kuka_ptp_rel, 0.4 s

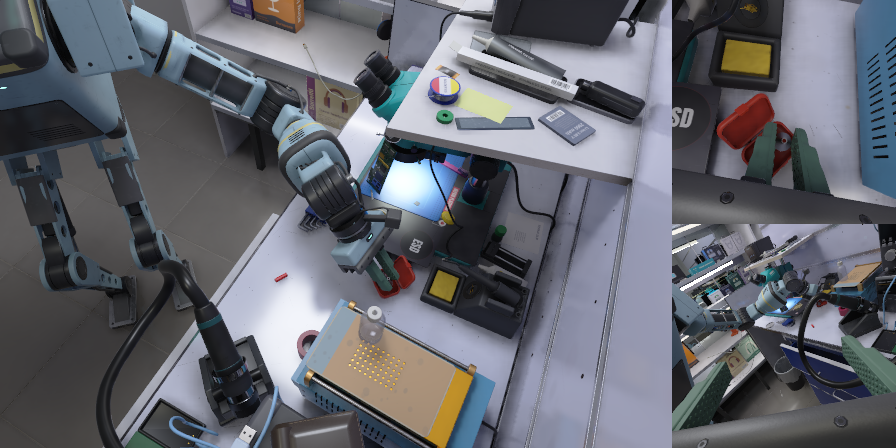R joints 78 29 -20 104 -66 80 -29, 489 -90 290, -13 97 -19, 97 9 -20, 110. L joints 47 53 0 91 29 -75 -141, 564 616 42, 50 39 -77, 61 -79 0, 17. Torso joints 336. Camera 888 399 766, -54 19 -82, 31 95 1

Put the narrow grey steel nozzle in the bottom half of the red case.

L: PTP_REL {A1 -0.26, A2 -1.13, A3 -0.21, A4 -1.30, A5 -1.05, A6 1.49, A7 -0.33}
L: GRIP(11.7)
